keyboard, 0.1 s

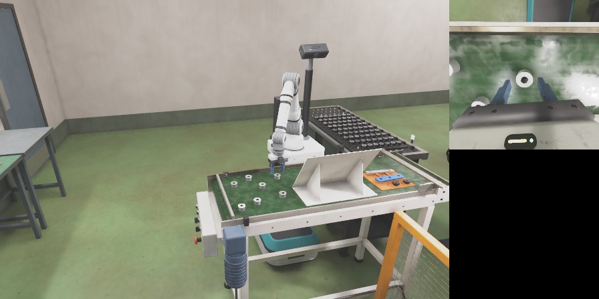R 296 886 1625, -1 100 -1, 96 1 29, 57. Base. Camera 932, -1 41 91, 100 3 0

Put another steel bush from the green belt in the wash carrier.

> f7
